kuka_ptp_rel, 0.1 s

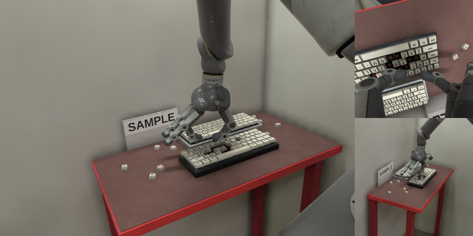R joints -2 43 -33 101 26 56 -129, 590 -183 61, 6 11 -99, 48 87 13, 30, tips 0 -28 159, 30 125 157, 0 25 160, -30 122 159. Torso joints 740. Camera 44 319 443, 75 -55 -38, -61 -79 -8

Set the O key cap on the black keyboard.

PTP_REL {A1 -4.01, A2 0.45, A3 -2.01, A4 0.45, A5 0.99, A6 -0.74, A7 8.25}
GRIP(28.9)
